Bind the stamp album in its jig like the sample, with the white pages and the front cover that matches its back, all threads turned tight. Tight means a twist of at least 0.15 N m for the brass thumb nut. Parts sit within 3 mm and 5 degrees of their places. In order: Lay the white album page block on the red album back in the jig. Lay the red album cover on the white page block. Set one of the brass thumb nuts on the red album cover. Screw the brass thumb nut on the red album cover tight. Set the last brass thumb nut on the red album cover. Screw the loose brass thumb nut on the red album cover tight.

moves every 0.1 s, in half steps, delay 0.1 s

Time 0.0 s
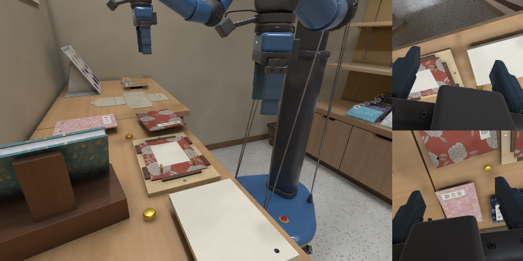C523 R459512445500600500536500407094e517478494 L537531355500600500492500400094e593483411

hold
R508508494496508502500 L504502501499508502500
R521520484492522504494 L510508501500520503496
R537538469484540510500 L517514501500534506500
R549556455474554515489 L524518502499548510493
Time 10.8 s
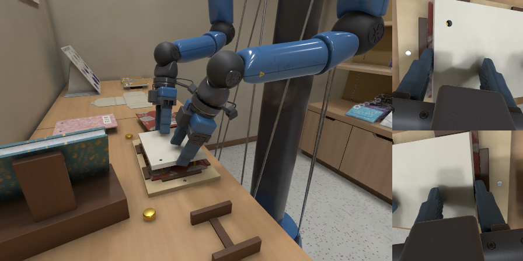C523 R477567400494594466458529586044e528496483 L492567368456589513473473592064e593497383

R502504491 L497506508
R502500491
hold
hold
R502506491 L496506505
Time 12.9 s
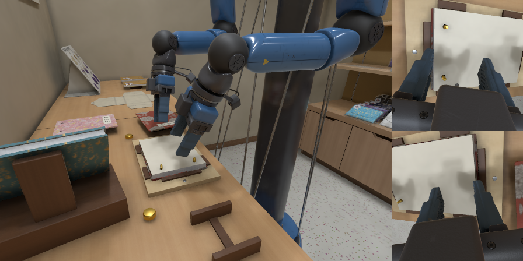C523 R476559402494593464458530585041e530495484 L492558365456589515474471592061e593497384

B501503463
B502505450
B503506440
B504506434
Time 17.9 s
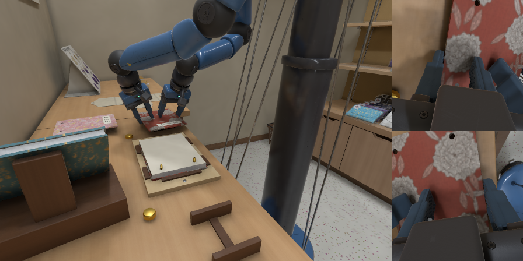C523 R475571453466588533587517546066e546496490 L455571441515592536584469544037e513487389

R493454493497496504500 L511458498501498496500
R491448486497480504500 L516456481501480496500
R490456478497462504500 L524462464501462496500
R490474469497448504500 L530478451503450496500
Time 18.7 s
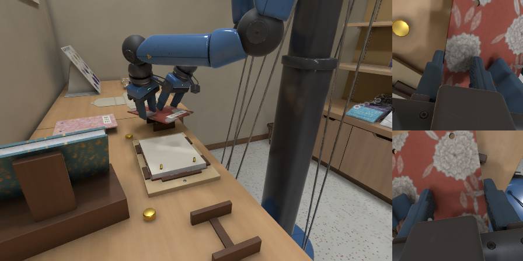C523 R474561446454588511553517583066e552494497 L462561426495592539550469581037e537497376

R483496454495440503500 L536500454503442496500
R484496450495440503500 L538500457502442498500
R487494446495440503500 L537500459502440498500
R487494442495440503500 L537498461504440499500
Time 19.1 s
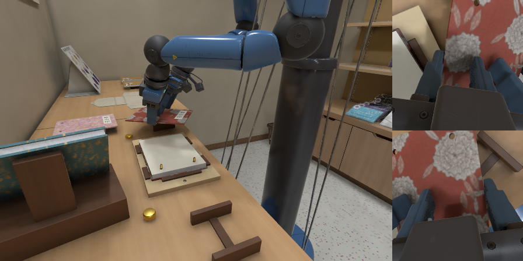C523 R471561437454588490512517598067e555494497 L469561414479592533511469594038e555498370

R488494440496440501509 L536498465504442499497
R490494439496440501500 L535498468504442501500
R493494437494440501500 L533496470504442501500
R495496436494440499500 L530496472504442501500
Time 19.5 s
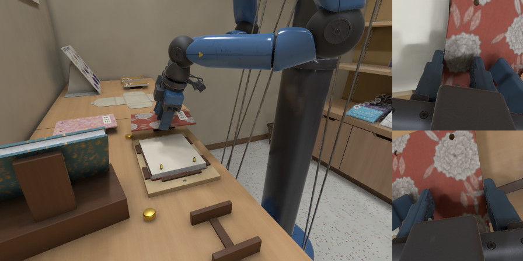C523 R469561426463588471468517593067e554495492 L478562405467592521469469590038e569496364

R497498434496440499500 L530496473504440501500
R502498433496440499500 L528496475504440503500
R506496432496440497500 L525496477504442503500
R508498432496440497500 L523494478504442503500
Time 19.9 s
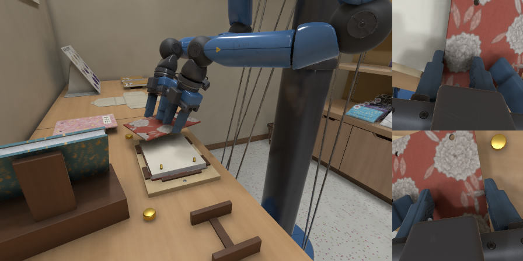C523 R468561413479588457431518570068e546497485 L485562398461592504433469567037e576494358

R512498433496438497500 L522494480502440502500
R516498432498438498500 L520496482502440502500
R518498432498440498500 L518496481502442502500
R522500433499440496500 L516496483502442502500
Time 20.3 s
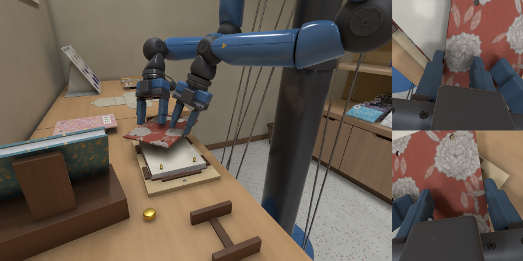C523 R469560399500588452407518533068e534498477 L491562392463592487410469532037e576493353

R526500434499440496500 L516496483501440504500
R530500435498440498500 L514496482501440504500
R531500439498440498500 L510496484502442502500
R532502445501444496500 L507498485502446502500
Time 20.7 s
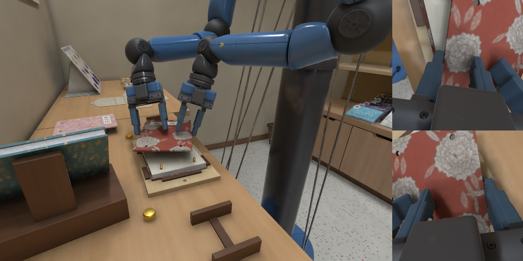C523 R473560385520588456402518490068e521496465 L496562388472592473406469490037e573494353

R530508453501452496500 L503504486499452504500
R523520470501468496500 L500518490500468502500
R517530489501484496500 L497526493500486502500
R512522500 L496518497
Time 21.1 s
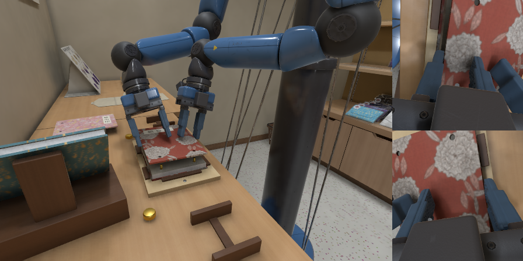C523 R477563376533587464409518462068e512492453 L498565386482592466412469463037e570495356

hold
hold
hold
hold
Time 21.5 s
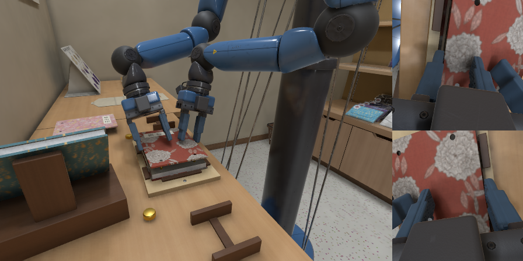C523 R477565376533587464410518461068e511491452 L498566386482592466413469463037e570495357

R507510506501500494500 L493502503500500500500
R506516509502500490500 L493506505499500496500
R507514507 L493506503
R507512506 L494506501
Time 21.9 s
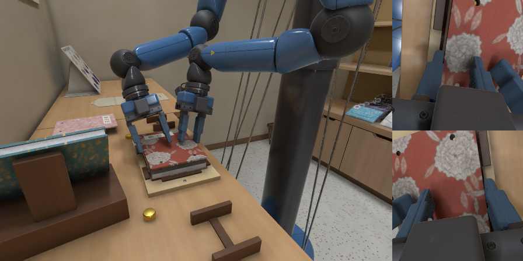C523 R477567376535586464410521462068e510491452 L498567386484593466412471463036e568496358

R509512504 L494508501
R509512504 L494508499
hold
hold
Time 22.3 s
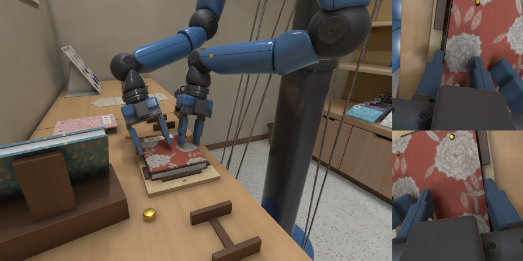C523 R477569377535586464410521462068e509490451 L497570386485593465412471463037e568496359

hold
R506506501 L500500502
R500508500 L505502505
R495498497 L509496504
R489482494 L511482504
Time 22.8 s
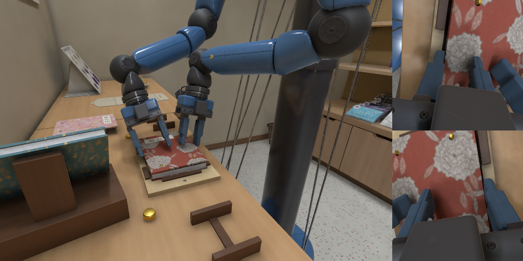C523 R477570377536586465410522462066e508490450 L498570387484592465412471463035e568496358

R493462496 L507462504
R498448500 L504446501
R500452500 L504450501
R500464500 L502464500
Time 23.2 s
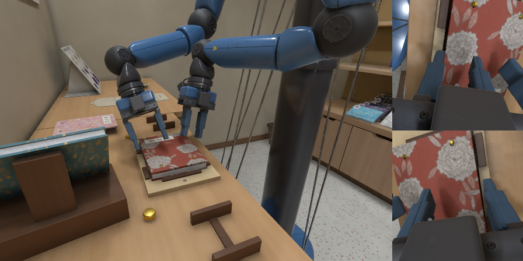C523 R475563376536586465410522462066e508490451 L499562388483592466412470463035e569495356

R500482500 L500482500
hold
hold
hold
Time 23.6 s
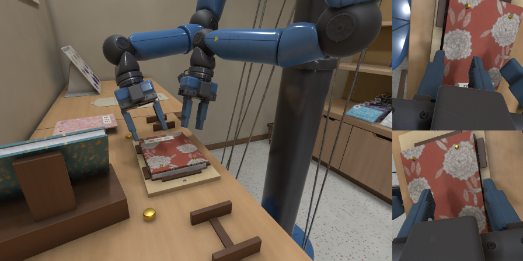C523 R475558376536586465410522462066e509491451 L500558388483592465412470463035e570495356

L497502495501516494500
L494504489502536490497
L491506482501558486500
L489508475501576484500
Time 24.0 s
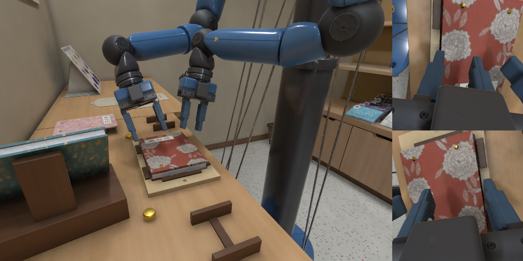C523 R475558376537586465410522462066e509491451 L499558386483593468407474475035e571495355

L487508473501584484495
L487508473499586485493
L487508475498584489500
L488508477497582493500
